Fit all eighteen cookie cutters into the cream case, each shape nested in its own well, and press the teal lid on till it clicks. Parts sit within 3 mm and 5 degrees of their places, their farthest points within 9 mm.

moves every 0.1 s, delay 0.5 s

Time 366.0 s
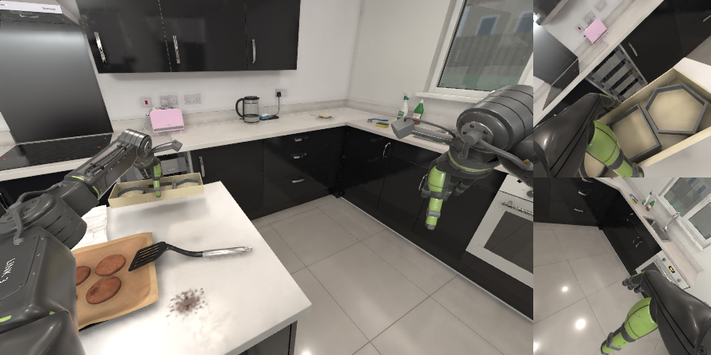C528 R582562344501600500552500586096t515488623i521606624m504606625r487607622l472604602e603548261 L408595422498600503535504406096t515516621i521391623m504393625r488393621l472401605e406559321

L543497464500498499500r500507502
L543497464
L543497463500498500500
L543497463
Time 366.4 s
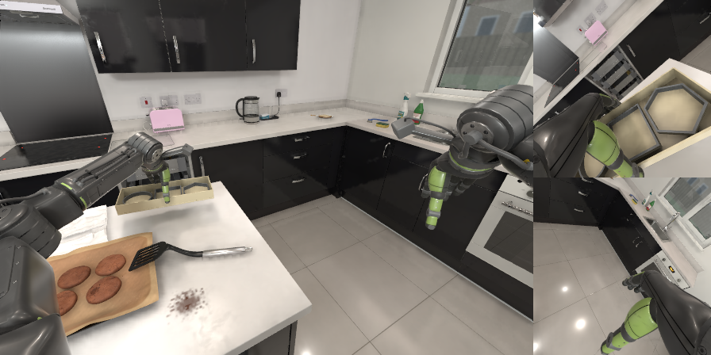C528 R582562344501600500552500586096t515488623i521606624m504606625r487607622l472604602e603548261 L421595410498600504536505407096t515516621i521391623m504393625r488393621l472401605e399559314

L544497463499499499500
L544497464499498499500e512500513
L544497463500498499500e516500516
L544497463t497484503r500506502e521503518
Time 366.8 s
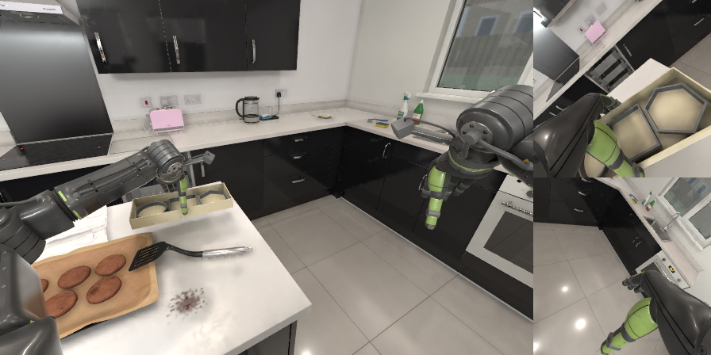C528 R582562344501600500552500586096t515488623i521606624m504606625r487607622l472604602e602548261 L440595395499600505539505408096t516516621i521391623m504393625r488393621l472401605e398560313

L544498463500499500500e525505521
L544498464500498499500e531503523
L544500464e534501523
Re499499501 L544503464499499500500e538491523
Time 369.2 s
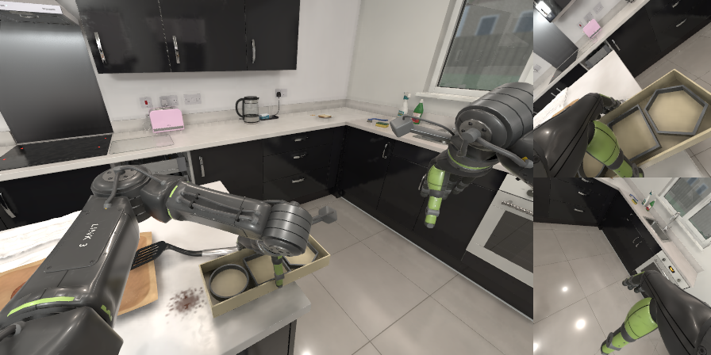C528 R581562344501600500552500586096t515488623i521606624m504606625r487607622l472604602e601548262 L500602344500600506546505411096t514517620i521391623m504394625r488393622l472401605e438551336

B488507501
B483511501
Lt499484503 B477514501
B473517501
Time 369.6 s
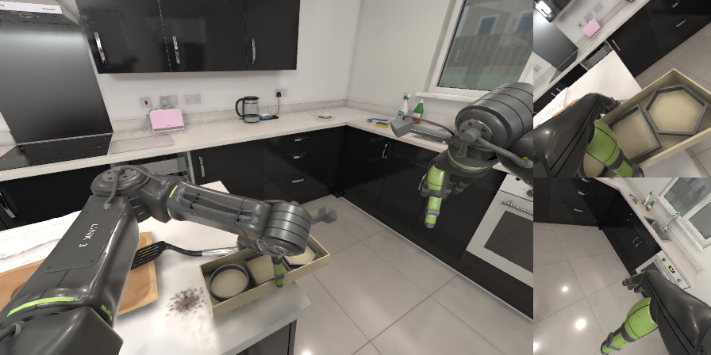C528 R581562344501600500552500586096t515488623i521606624m504606625r487607622l472604602e601548261 L499602344500600506546505411096t515517620i521391623m504394625r488393622l472401605e437551336

B468519502
B464522502
B461524502
B457526502
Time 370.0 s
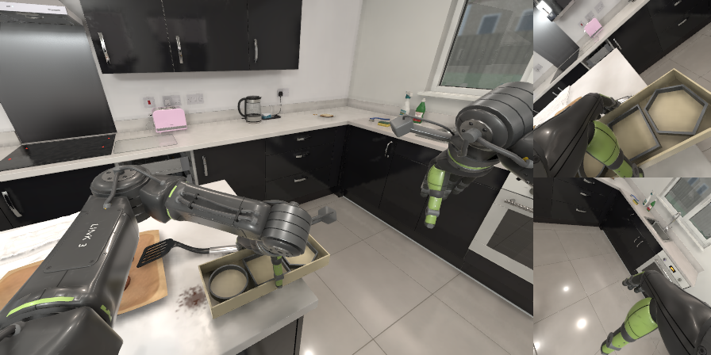C528 R581562344501600500552500586096t515488623i521606624m504606625r487607622l472604602e601548261 L499602344500600506546505411096t515517620i521391623m504394625r488393622l472401605e437551336

B453529503
B450531503
B447532503
B444534503
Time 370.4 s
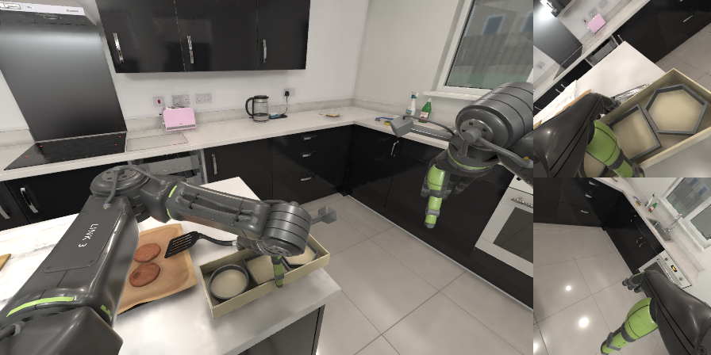C528 R581562344501600500552500586096t515488623i521606624m504606625r487607622l472604602e601548261 L499602344500600506546505411096t515517620i521391623m504394625r488393622l472401605e437551336

B442535503
B441536503
B440537503
B439537503
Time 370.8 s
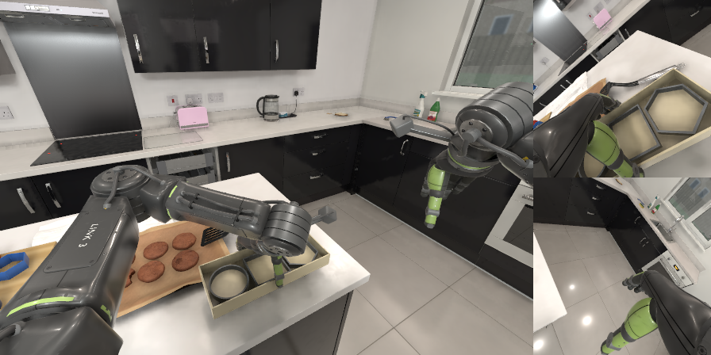C528 R581562344501600500552500586096t515488623i521606624m504606625r487607622l472604602e601548261 L499602344500600506546505411096t515517620i521391623m504394625r488393622l472401605e437551336

B438538503
B438538503
B438538503
B439537503
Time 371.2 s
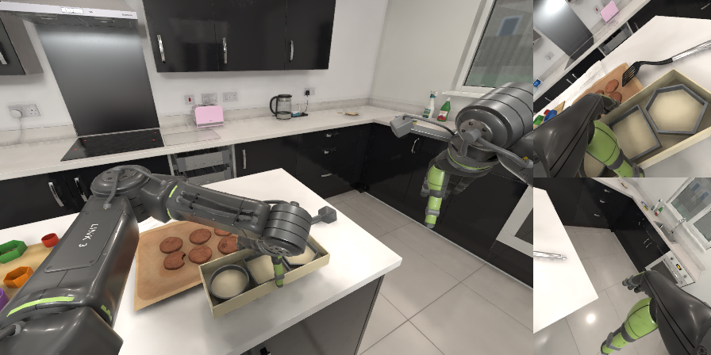C528 R581562344501600500552500586096t515488623i521606624m504606625r487607622l472604602e601548262 L500602344500600506546505411096t515517620i521391623m504394625r488393622l472401605e437551336

B441536503
B442535503
B444534503
B446533503
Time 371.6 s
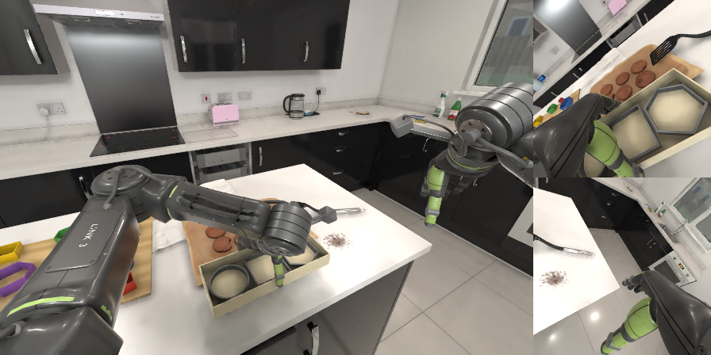C528 R581562344501600500552500586096t515488623i521606624m504606625r487607622l472604602e602548262 L500602344500600506546505411096t515517620i521391623m504394625r488393622l472401605e438551336

B448532503
B451530503
B455527502
B459525502
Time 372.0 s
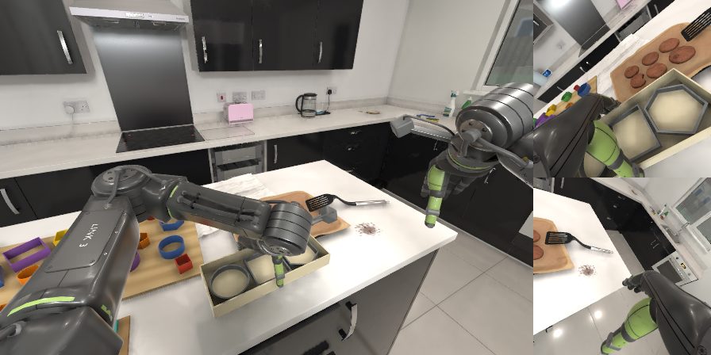C528 R582562344501600500552500586096t515488623i521606624m504606625r487607622l472604602e602548262 L500602344500600506546505411096t515517620i521392623m504394625r488393622l472401605e438551336

B463523502
B468520502
B472517501
Lt497484503m501509501 B476514501
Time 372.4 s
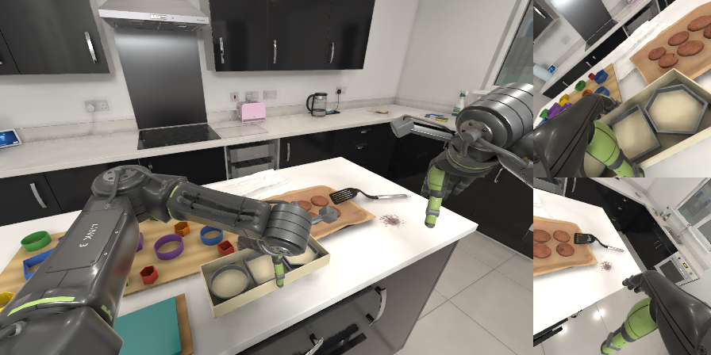C528 R582562344501600500552499586096t515488623i521606624m504606625r487607622l472604602e602548262 L500602344500600506546505411096t515517620i521392623m504394625r488393622l472401605e439551337

B481512501
B486509501
B491505500
hold
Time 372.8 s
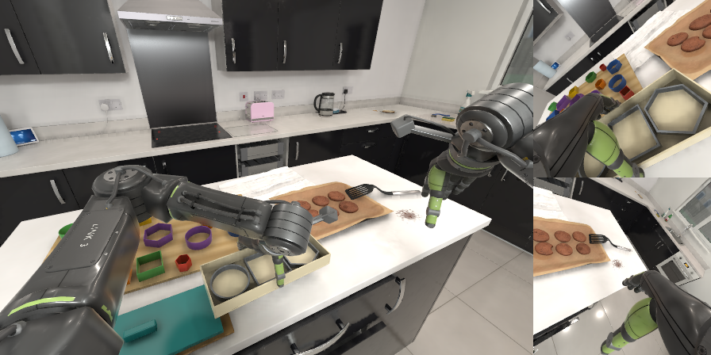C528 R582562344501600500552500586096t515488623i521606624m504606625r487607622l472604602e602548262 L500602345500600506546505411096t515517620i521392623m504394625r488393622l472401605e439551337

hold
hold
hold
hold
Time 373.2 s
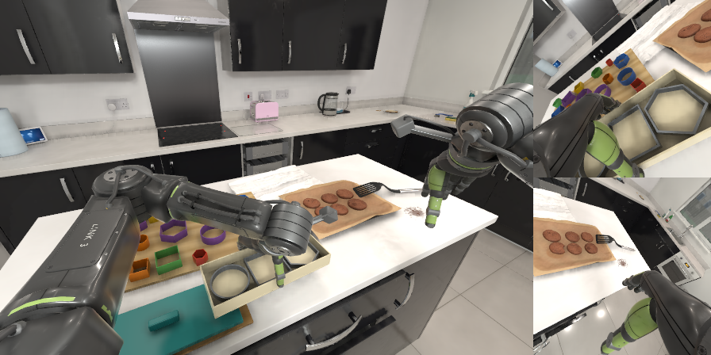C527 R582562344501600500552499586096t515488623i521606624m504606625r487607622l472604602e603548262 L500602345500600506546505411096t515517620i521392623m504394625r488394622l472401605e439551337

hold
hold
hold
hold
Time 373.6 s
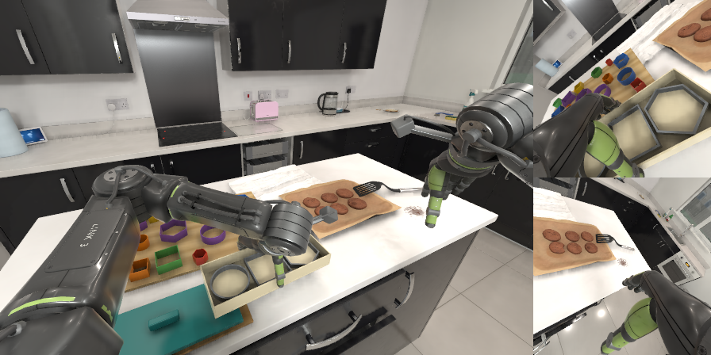C528 R582562344501600500552500586096t515488623i521606624m504606625r487607622l472604602e601548261 L500602344500600506546505411096t515517620i521392623m504394625r488394622l472401605e437551336

B502501501
B509504502
B517508504
B519509505
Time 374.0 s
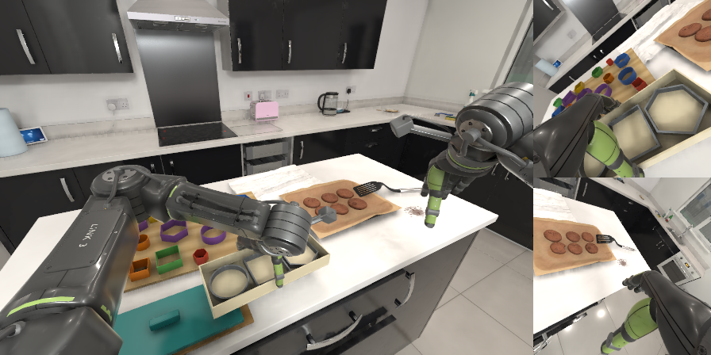C528 R582562344501600500552500586096t515488623i521606624m504606625r487607622l472604602e602548262 L500602344500600506546505411096t515517620i521392623m504394625r488394622l472401605e438551336

B513505504
hold
hold
hold
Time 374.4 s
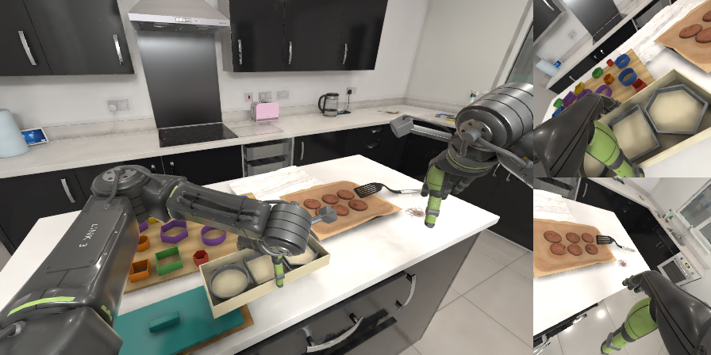C527 R582561345501600501552499586096t515488623i521606624m504606625r487607622l472604602e602548264 L500602345500600506546506411096t515517620i521392623m504394625r488394622l472401605e438551338

hold
hold
hold
hold
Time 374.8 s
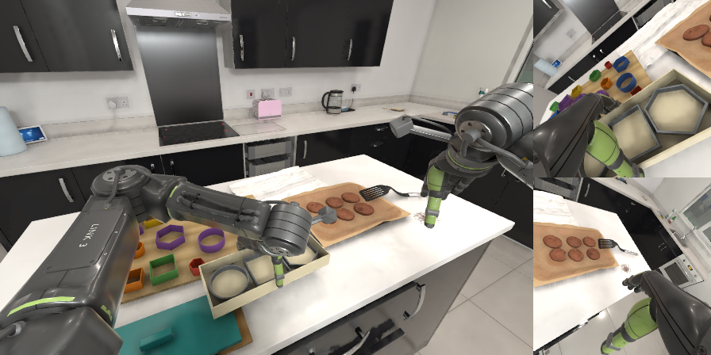C528 R581562343501600500552500586096t515488623i521606624m504606625r487607622l472604602e602548259 L499602343500600506546505411096t515517620i521392623m504394625r488394622l472401605e438551334

hold
hold
R500498496 L504497496
L509498498500501500500e510493501
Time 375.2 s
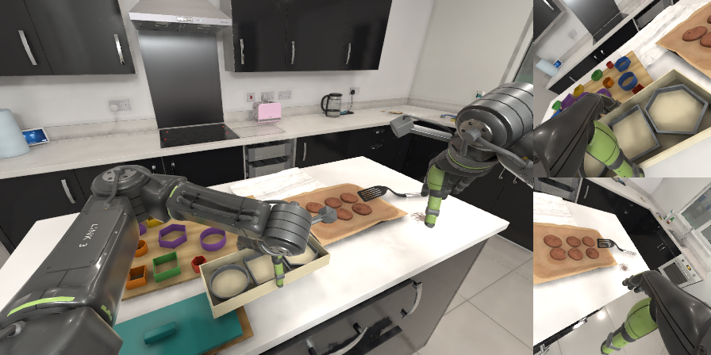C528 R582562344501600500552500586096t515488623i521606624m504606625r487607622l472604602e601548262 L500602345500600506546505411096t515517620i521392623m504394625r488394622l472401605e438551337

L516499498e517488502
L523499498500502500500e524486502
L530499497e530484502
L532500495501502500500e534480500
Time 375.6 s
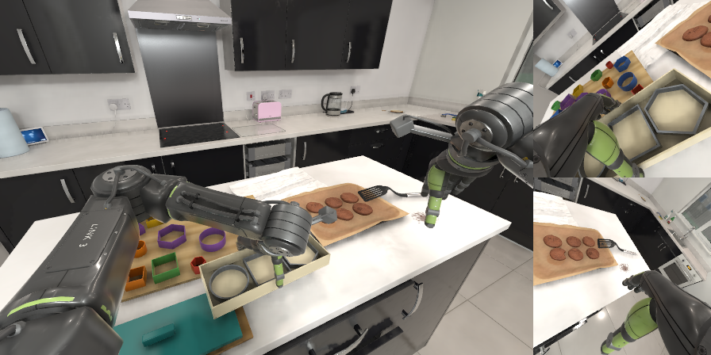C528 R581562344501600500552499586096t515488623i521606624m504606625r487607622l472604602e602548262 L500602344500600506546505411096t515517620i521392623m504394625r488394622l472401605e438551337

L530501495501503500500e532481498
L526504496e529486497
L522506497500502500500e526489496
L518508498e522491496
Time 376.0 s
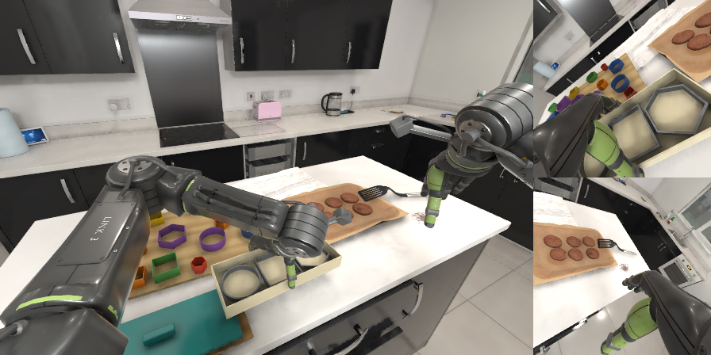C528 R581562344501600500552500586096t515488623i521606624m504606625r487607622l472604602e601548262 L510603344500600505544505410096t515517620i521392623m504394625r488394622l472401605e448545337

L512510499501501499500e515498498
L507510498
L503509498
L501507499500500500500
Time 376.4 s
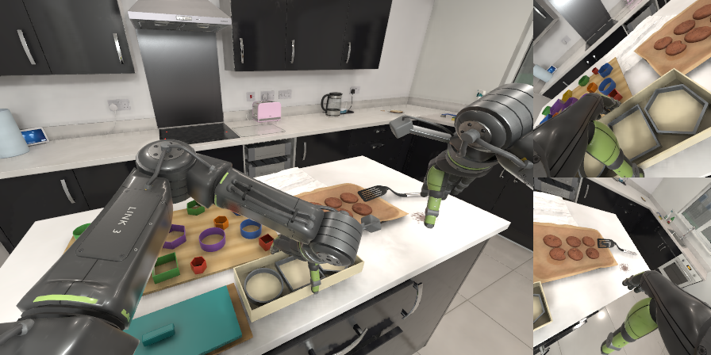C528 R581562344501600500552500586096t515488623i521606624m504606625r487607622l472604602e601548262 L521606343499600506540506409096t515517620i521392623m504394625r488394622l472401605e461538336

L500504499
L499502498
hold
hold
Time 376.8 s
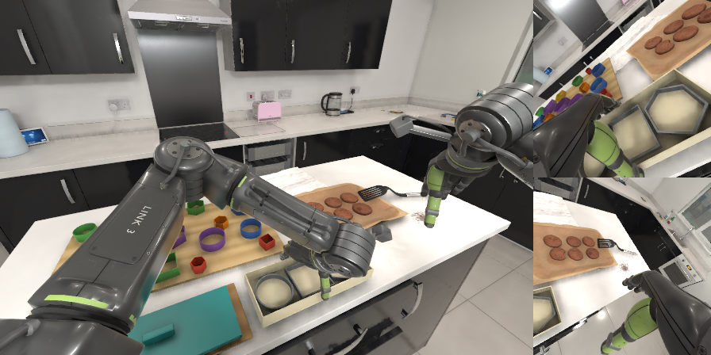C528 R581562344501600500552500586096t515488623i521606624m504606625r487607622l472604602e601548262 L525610343500600507540506408096t515517620i521392623m504394625r488394622l472401605e466539336

Li498516505r501507502
hold
hold
hold
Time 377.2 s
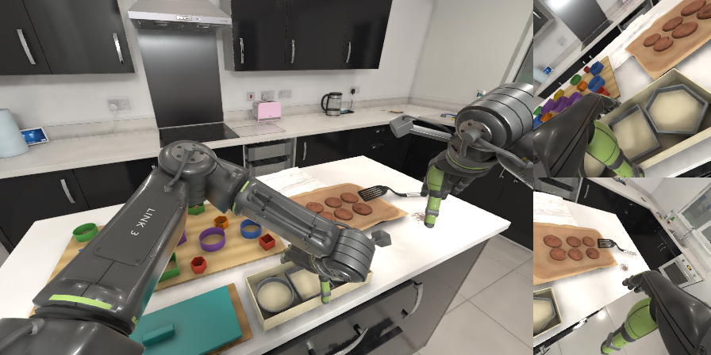C528 R581562344501600500552500586096t515488623i521606624m504606625r487607622l472604602e601548262 L525613343500600507540506408096t515517620i521392623m504394625r488394622l472401605e466540336

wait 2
L499497499
hold
L500498499
hold
L500499499
L500500499
